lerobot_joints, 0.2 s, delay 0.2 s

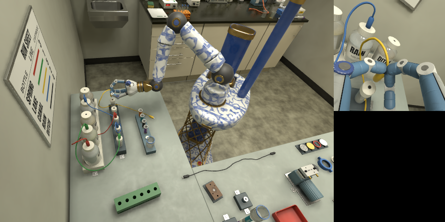R joints 93 54 30 129 -10 -72 64, 329 -509 978, 52 -83 -19, -85 -53 4, 1, tips 0 -14 133, 5 0 134, -6 4 134. Torso joints 587. Base. Camera 920 17 1706, -64 -20 -74, -43 89 13
{"j1.pos": 93.3, "j2.pos": 53.6, "j3.pos": 30.1, "j4.pos": 128.7, "j5.pos": -10.3, "j6.pos": -71.7, "j7.pos": 64.1, "grip.pos": 1, "thumb_x.pos": 0.0, "thumb_y.pos": -14.1, "thumb_z.pos": 133.4, "index_x.pos": 4.9, "index_y.pos": 0.4, "index_z.pos": 133.6, "middle_x.pos": -5.8, "middle_y.pos": 3.9, "middle_z.pos": 134.1, "t1.pos": 587.0, "forward.pos": 0.0, "left.pos": 0.0, "turn_left.pos": 0.0}

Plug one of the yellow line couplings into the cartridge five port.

{"j1.pos": 74.9, "j2.pos": 48.0, "j3.pos": 10.6, "j4.pos": 128.7, "j5.pos": -7.5, "j6.pos": -74.0, "j7.pos": 80.2, "grip.pos": 0, "thumb_x.pos": 0.0, "thumb_y.pos": -6.0, "thumb_z.pos": 128.4, "index_x.pos": -7.1, "index_y.pos": -4.6, "index_z.pos": 124.5, "middle_x.pos": 5.4, "middle_y.pos": -3.2, "middle_z.pos": 125.0, "t1.pos": 586.0, "forward.pos": -0.1, "left.pos": 0.1, "turn_left.pos": 0.0}
